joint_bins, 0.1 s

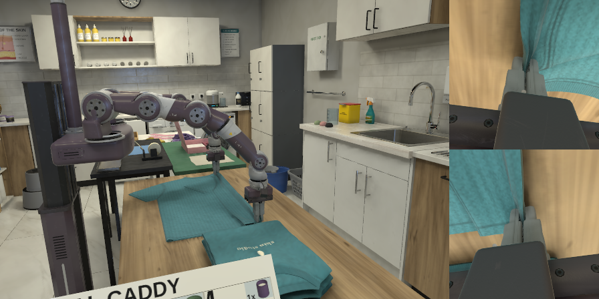R joints 12 92 -4 48 0 43 -103, 577 -299 828, -1 0 -100, 100 2 -1, 6. L joints 14 96 -13 55 0 41 -104, 574 319 831, 1 0 -100, -100 -1 -1, 6. Torso joints 843. Base. Camera 169 -1315 1346, 26 94 -22, 96 -28 -4

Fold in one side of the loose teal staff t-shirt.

129 128 127 127 131 130 125 81 129 129 128 126 131 131 125 82 128 128 128 128
